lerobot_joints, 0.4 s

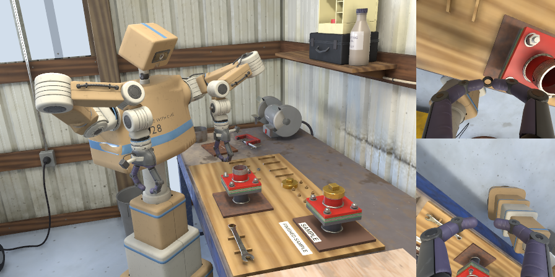R joints 136 47 -121 131 -74 25 -10, 301 -305 242, 0 1 -100, -100 0 0, 24, tips 0 -21 130, 0 20 130. L joints 114 21 -108 140 -67 8 6, 247 173 163, 0 0 -100, 94 -35 0, 12, tips 0 18 131, 0 -11 131. Torso joints 581. Base. Camera 1087 -979 740, -59 74 -32, 80 60 -7
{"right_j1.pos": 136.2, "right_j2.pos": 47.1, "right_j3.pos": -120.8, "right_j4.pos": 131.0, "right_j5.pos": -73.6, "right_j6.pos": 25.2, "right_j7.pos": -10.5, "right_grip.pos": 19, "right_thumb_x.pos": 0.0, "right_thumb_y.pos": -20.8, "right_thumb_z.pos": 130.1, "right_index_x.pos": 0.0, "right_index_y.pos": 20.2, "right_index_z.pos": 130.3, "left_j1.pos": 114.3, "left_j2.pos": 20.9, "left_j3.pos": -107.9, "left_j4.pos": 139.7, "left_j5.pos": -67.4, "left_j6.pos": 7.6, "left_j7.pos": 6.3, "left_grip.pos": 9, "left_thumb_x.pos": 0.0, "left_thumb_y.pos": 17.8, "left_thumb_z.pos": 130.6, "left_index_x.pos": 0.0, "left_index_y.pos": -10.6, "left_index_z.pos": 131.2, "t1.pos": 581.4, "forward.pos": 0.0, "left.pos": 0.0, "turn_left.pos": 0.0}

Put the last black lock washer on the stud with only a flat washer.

{"right_j1.pos": 136.1, "right_j2.pos": 47.0, "right_j3.pos": -120.8, "right_j4.pos": 130.9, "right_j5.pos": -73.6, "right_j6.pos": 25.3, "right_j7.pos": -10.5, "right_grip.pos": 19, "right_thumb_x.pos": 0.0, "right_thumb_y.pos": -20.8, "right_thumb_z.pos": 130.1, "right_index_x.pos": 0.0, "right_index_y.pos": 20.3, "right_index_z.pos": 130.2, "left_j1.pos": 114.3, "left_j2.pos": 21.0, "left_j3.pos": -108.0, "left_j4.pos": 139.7, "left_j5.pos": -67.4, "left_j6.pos": 7.5, "left_j7.pos": 6.3, "left_grip.pos": 0, "left_thumb_x.pos": 0.0, "left_thumb_y.pos": 11.5, "left_thumb_z.pos": 127.4, "left_index_x.pos": 0.0, "left_index_y.pos": -0.8, "left_index_z.pos": 125.4, "t1.pos": 581.4, "forward.pos": 0.8, "left.pos": -0.4, "turn_left.pos": -1.4}
